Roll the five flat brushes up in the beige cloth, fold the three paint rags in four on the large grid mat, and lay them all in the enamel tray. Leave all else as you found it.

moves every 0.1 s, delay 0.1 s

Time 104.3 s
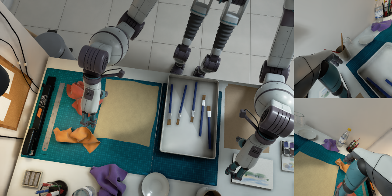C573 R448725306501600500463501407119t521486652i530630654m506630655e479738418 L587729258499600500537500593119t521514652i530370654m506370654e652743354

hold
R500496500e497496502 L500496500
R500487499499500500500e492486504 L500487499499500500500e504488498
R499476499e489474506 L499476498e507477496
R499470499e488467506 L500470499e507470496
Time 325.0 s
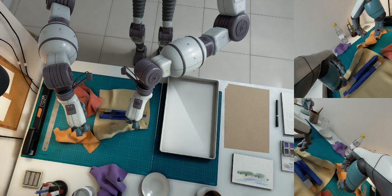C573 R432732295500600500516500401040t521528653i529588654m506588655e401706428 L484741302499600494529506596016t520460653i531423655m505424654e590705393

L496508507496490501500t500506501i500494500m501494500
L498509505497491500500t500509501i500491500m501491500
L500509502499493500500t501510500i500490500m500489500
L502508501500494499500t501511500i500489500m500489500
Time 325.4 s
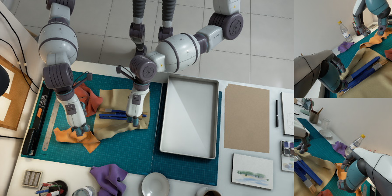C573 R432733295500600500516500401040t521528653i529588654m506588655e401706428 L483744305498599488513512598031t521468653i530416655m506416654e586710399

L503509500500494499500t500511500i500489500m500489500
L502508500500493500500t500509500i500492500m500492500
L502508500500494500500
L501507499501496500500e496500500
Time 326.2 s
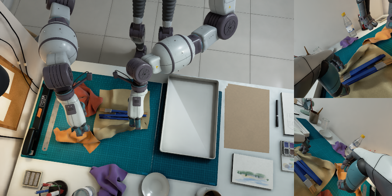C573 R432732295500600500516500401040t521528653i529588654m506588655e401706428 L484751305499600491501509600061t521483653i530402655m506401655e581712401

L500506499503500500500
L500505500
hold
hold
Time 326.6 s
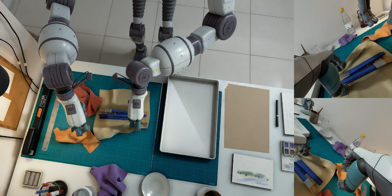C573 R432733295500600500516500401040t521528653i529588654m506588655e401706428 L484753304500600495501505600061t521483653i530402655m506401655e580712400

Li500499500
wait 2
L500501499t500501500i500498500m500499500
L500501497501500500500t500502500
L500501496t500506500i500494499m500495500
L500500496t500503500i500497499m500498500
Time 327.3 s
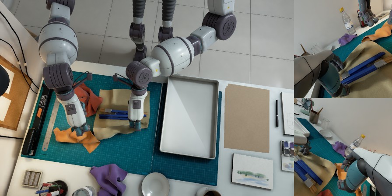C573 R432732295500600500516500401040t521528653i529588654m506588655e401706428 L484754304500600496501504600064t521484653i530400655m506400655e580712400

L500500497t500505500i500494500m500496500
L500500498501500500500t500503500i500497500m500499500
L500500498t500505500i500496500m500495500
L500501497t500501500i500501500m500497500
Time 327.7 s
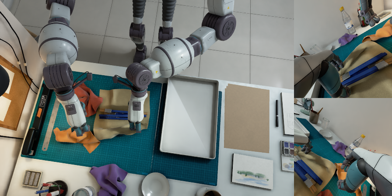C573 R432733295500600500516500401040t521528653i529588654m506588655e401706428 L484754303500600497501503600073t521489653i530394654m506397654e579711399

L500501497t500503500i500498500m500494500
L500500497501500500500t500501500i500499500m500497500
L500500497t500504500i500495500m500495500
L500500497t500501500i500499500m500499500
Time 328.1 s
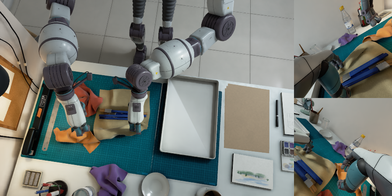C573 R432733295500600500516500401040t521528653i529588654m506588655e401706428 L484754302500600498501502600079t521492653i530393654m506391654e579711398

L500501497t500504500i500496500m500497500
L500500497t500501500i500499500m500499500
L500500497t500505500i500495500m500496500
L499500497t500502500i500499500m500499500
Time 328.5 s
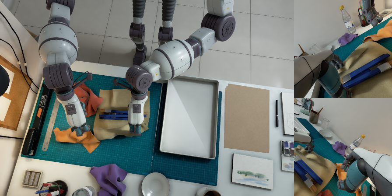C573 R432732295500600500516500401040t521528653i529588654m506588655e401706428 L484754301500600498501502600085t521495653i530389654m505389654e578710397

L500500497501500500500t500504500i500496500m500496500
L500500497t500501500i500499500m500499500
L500500497t500504500i500495500m500496500
L500500497t500501500i500499500m500499500
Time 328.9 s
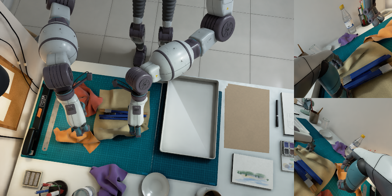C573 R432732295500600500516500401040t521528653i529588654m506588655e401706428 L484754299500600499501501600092t521498653i530386654m505386654e577710397

L500500497t500504500i500496500m500496500
L500500497t500501500i500499500m500498500
L500501498t500505500i500495500m500495500
L501500497t501501500i500499500m500499500
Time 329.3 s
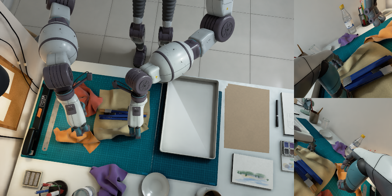C573 R432733295500600500516500401040t521528653i529588654m506588655e401706428 L484754298500600499501501600099t521502653i530382654m505382654e577710396

L500500497501500500500t501504500i500496500m500496500
L500500497t500506500i500497501m500494500
Lt500509499i500494500m501491500
hold
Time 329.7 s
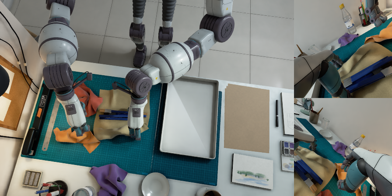C573 R432732295500600500516500401040t521528653i529588654m506588655e401706428 L484754297500600500501500600112t521508653i530377655m505376655e576709395

Li500495499m500496500
hold
L500499500
L500493500
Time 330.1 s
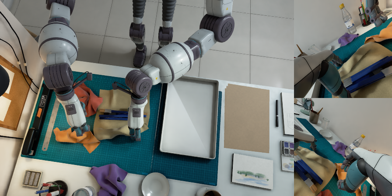C573 R432732295500600500516500401040t521528653i529588654m506588655e401706428 L484754297500600500501500600119t521513652i530371654m506371655e576709395

L500486500e503496495
L500482499e504495493
L498483501t500499501i499502501m500501500e502496495
L490488509500503500500
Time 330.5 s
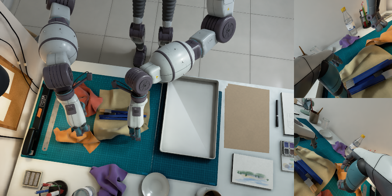C573 R432732295500600500516500401040t521528653i529588654m506588655e401706428 L484749297500600499501501600119t521513652i530371654m506371655e577708394

L481494518500505500500t500497501i500501500
L476498524501506500500t500498500i500501500
L475499524501506500500t500494502i500504501m500502500
L475497523500507500500t500498500i500502500m500503500
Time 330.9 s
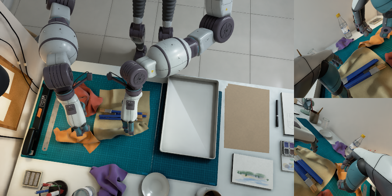C573 R432733295500600500516500401040t521528653i529588654m506588655e401706428 L476746304500600500508500600117t521510653i530374654m506372655e576709394

L477499521500507500500t500496501i500503501m500501500
L486503514t500501500i500499500m500502500e497501501
L495508506
L501511501500500500500
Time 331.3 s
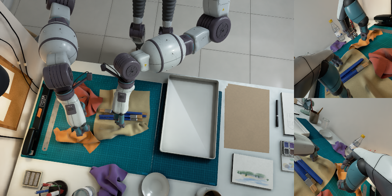C573 R432732295500600500516500401040t521528653i529588654m506588655e401706428 L469746311500600499515501599112t522507654i530376655m506374655e573710396

L500511500
L500510500499500500500
L500510500
L500511501498500501500
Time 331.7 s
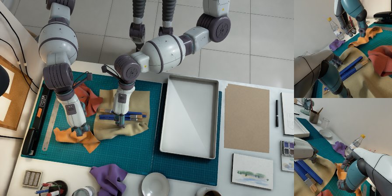C573 R432732295500600500516500401040t521528653i529588654m506588655e401706428 L469751312500600499515501599113t521509653i530375655m506375655e573711397

L500509500
hold
hold
L500501500
